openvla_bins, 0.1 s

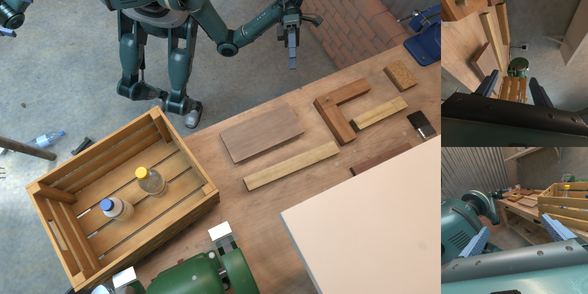R -552 -361 780, 97 21 10, -16 93 -33, 110. L 223 -269 883, -1 99 -17, -24 -16 -96, 66. Camera 924, -1 -33 -94

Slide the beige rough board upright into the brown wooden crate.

128 128 128 128 128 128 255 130 134 145 129 116 134 148
